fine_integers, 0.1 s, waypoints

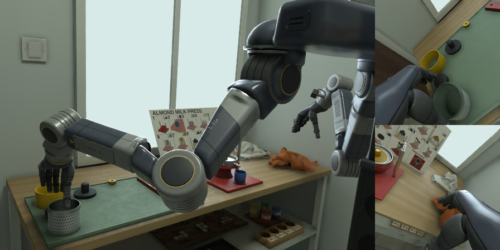R 416 -346 222, 0 0 -100, 100 0 0, 96, tips 15 -12 123, 21 106 124, 4 106 125, -13 107 122, -28 104 102. L 400 592 106, 0 0 -100, -100 0 0, 96, tips 15 11 123, 21 -104 125, 4 -105 125, -12 -106 122, -28 -104 102. Base. Camera -409 696 452, 85 -49 -18, -49 -87 6
41553,-34645,22237,-22208,-22215,43,9600,1495,-1203,12306,2111,10564,12424,395,10632,12533,-1255,10668,12163,-2815,10435,10223,40034,59234,10632,-22253,22164,13,9600,1496,1124,12328,2110,-10354,12497,409,-10501,12545,-1227,-10620,12172,-2833,-10420,10234,0,0,0

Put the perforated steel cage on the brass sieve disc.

41547,-34728,22211,-22209,-22216,23,9600,1492,-1200,12307,2113,10562,12425,393,10631,12533,-1256,10666,12164,-2816,10434,10224,39947,59200,7773,-22248,22121,51,9600,1487,1193,12319,2111,-10486,12450,330,-10532,12518,-1234,-10540,12179,-2831,-10427,10254,-42,55,2
